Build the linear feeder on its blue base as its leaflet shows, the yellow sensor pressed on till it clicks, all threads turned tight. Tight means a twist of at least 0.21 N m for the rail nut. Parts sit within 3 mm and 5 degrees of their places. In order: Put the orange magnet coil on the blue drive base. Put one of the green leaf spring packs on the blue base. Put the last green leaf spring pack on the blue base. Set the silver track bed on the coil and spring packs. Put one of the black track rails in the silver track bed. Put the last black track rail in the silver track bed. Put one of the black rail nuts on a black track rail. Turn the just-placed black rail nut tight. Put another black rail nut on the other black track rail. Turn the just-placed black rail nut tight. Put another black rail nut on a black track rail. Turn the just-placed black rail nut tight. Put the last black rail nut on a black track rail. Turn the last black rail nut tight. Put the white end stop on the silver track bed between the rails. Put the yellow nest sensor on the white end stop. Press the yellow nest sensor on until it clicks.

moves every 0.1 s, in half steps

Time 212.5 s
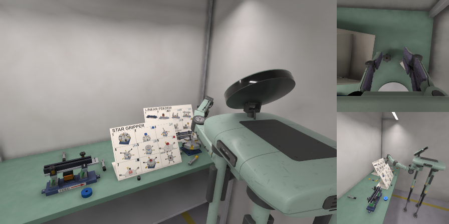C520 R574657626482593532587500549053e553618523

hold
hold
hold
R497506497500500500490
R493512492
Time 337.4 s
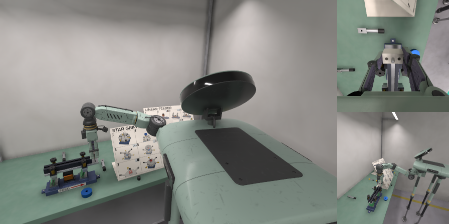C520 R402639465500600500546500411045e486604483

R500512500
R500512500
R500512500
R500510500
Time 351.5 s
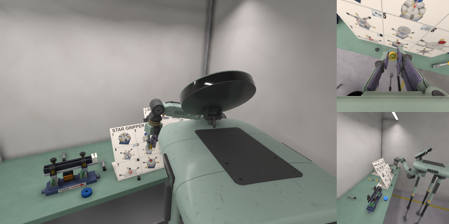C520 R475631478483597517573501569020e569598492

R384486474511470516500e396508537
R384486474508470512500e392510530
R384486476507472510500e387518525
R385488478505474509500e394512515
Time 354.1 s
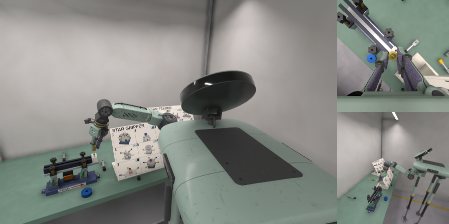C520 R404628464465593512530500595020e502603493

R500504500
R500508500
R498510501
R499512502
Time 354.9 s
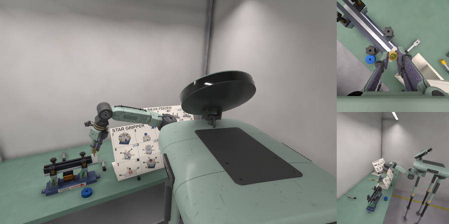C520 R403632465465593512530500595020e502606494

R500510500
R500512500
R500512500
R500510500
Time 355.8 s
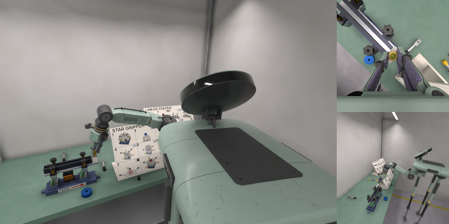C520 R403635465465593512530500595020e502607495

hold
hold
hold
hold
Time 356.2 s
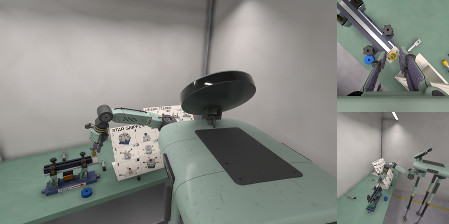C520 R403635465465593512530500595032e502607495

hold
R500502500498500499500
R500502500496500493500
R498504501495500483500
R496506501492500473500e459488473
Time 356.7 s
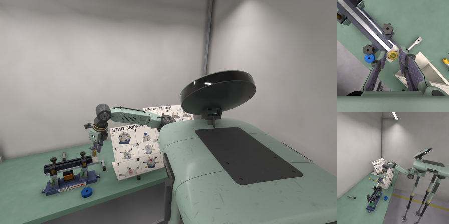C520 R403635465468594510530501595033e499607493

R496508501490500465500
R496508501489500464500
R498506499491500469500
R498504499493500477500
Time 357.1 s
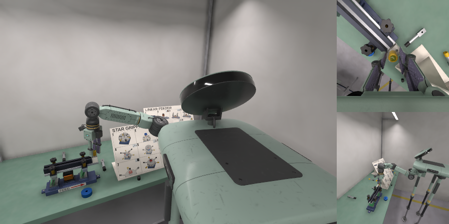C520 R402637465494600501530501595033e488607486

R500502500496500487500
hold
hold
hold
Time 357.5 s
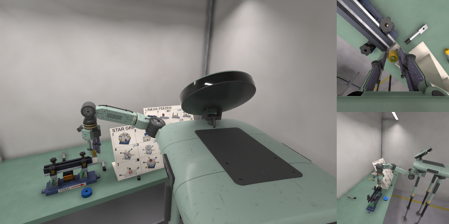C520 R402637465500600499530501595033e485607484

R500500500501500502467
hold
R500500500500500500500
hold
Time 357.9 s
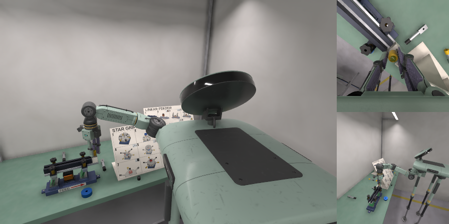C520 R402637465499600500530501595022e485607484

hold
hold
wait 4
R498502501
R498506501
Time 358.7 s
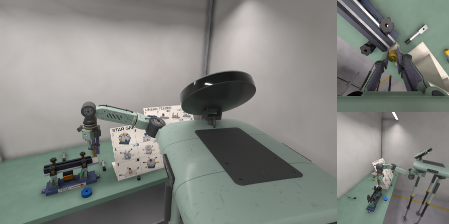C520 R402637465500600500530501595020e485607484

R500510500
R500516500
R500520500
R500522500
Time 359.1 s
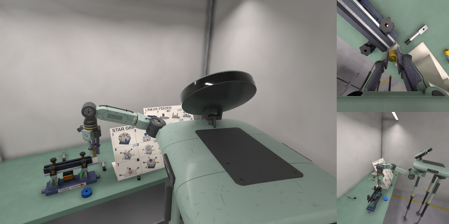C520 R402638465499600500530501595020e485607484

R498524501
hold
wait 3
R500518500
R500514500
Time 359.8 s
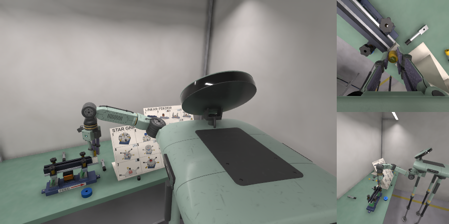C520 R402638465499600500530501595020e485608485

R500508500e499494498
R500502500
R500496500
R500492500
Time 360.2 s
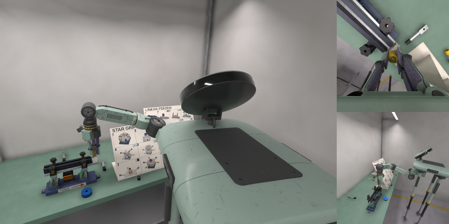C520 R402638465500600500530501595020e485607484

R500490500
hold
hold
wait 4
R500504500
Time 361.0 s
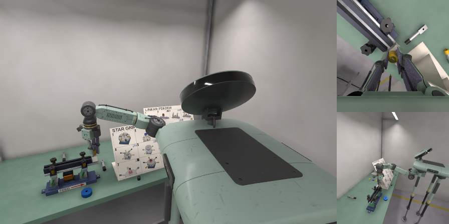C520 R402637465500600500530500595020e485606484

R500508500
R500508500
R501506502
hold
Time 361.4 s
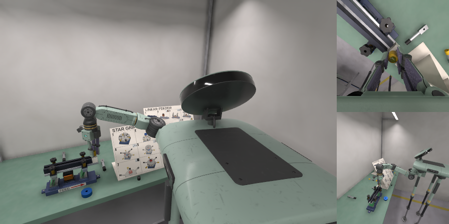C520 R402638465499600500530501595020e485607484

R500502500500500500515
R500502500
hold
hold
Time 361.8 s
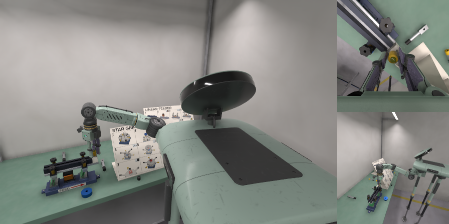C520 R402638465499600500530501595033e485607484

hold
hold
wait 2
R500494500
R500486500
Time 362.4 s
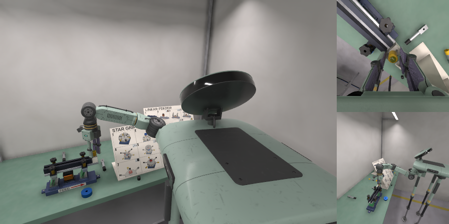C520 R402638465500600500530501595035e485607484

R502470499501500502500
R506454498504500507525
R515436494508500519500e538464508
R522424491512500532500e563458521
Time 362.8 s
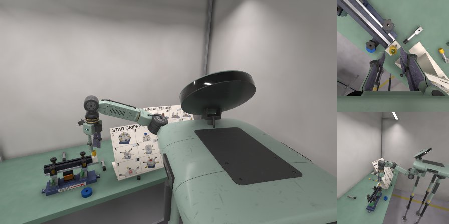C520 R404627464490599503530500595042e488602484

R529422491514500542500e583464534
R531432491516500545500e588474536
R527452492511500536500e567492530
R519470494506500521500e535506519
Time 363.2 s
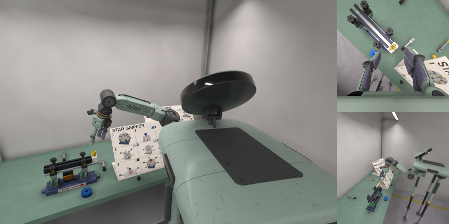C520 R410614463463592513531499595060e505597491

R508486498503500510500
hold
R500500500
hold
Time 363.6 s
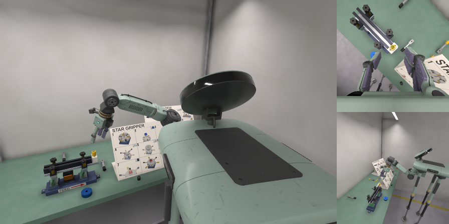C520 R411613462460591514531499595060e506597492

hold
hold
hold
hold
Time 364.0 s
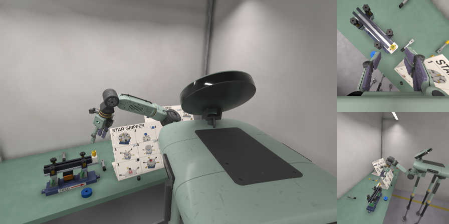C520 R411613462460591514531499595060e506597492

hold
hold
hold
hold
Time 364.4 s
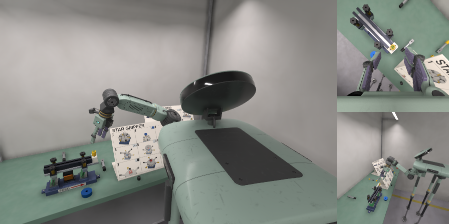C520 R411613462460591514531499595060e506597492

done
